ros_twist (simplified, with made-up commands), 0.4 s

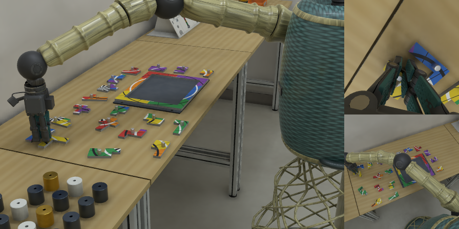R 955 116 30, 0 1 -100, 1 -100 -1, 11. Base. Camera 484 1478 747, 4 -90 -43, -100 -4 -1

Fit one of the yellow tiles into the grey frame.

twist: {linear: {x: -0.041, y: -0.048, z: 0.098}, angular: {x: 0.00, y: -0.01, z: 0.43}}
gripper: {position: 0.007}
cmd_vel: {linear: {x: 0.000, y: 0.000}, angular: {z: 0.000}}
